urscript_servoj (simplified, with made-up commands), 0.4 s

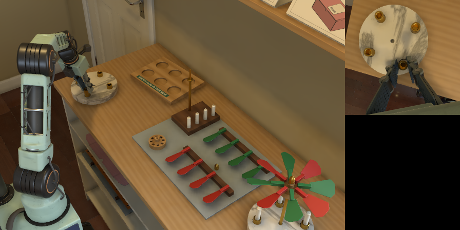R joints -40 21 17 99 -19 47 37, 387 428 933, 26 14 -96, 49 -87 0, 23. Torso joints 242. Base. Camera -91 -937 2019, 41 62 -67, 83 -56 -2
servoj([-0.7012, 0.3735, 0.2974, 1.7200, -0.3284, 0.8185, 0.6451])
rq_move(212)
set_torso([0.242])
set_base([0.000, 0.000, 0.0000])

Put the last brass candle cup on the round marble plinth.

servoj([-0.7064, 0.3864, 0.2917, 1.7342, -0.3391, 0.7924, 0.6572])
rq_move(254)
set_base([0.000, 0.000, 0.0001])
